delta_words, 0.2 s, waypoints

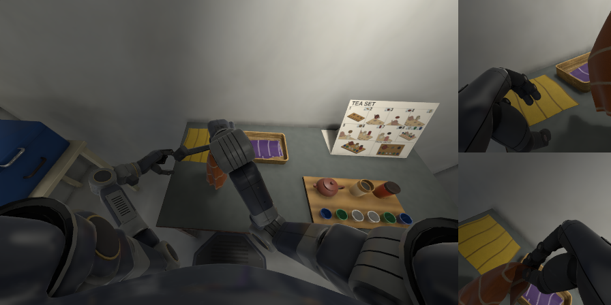R -42 409 314, -5 97 23, -20 -23 95, 0, tips 17 36 125, 23 49 125, 8 50 126, -10 43 56, -22 42 51. L -235 569 319, 57 81 15, -24 33 -91, 45, tips 15 -17 124, 23 -77 125, 7 -77 126, -10 -40 66, -22 -39 60. Base. Head 3 56. Camera 740, 0 83 56, 100 0 0

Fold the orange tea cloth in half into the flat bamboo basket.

R right 6 up 20 away 9 tipaway 1 tipleft 1t501525490i497488495m497489494r500500500l500500500 L right 9 down 1 away 1 tipnear 2 ccw 3 tipright 7 open 1t500500500i500500501m500500500r500500500l500500500
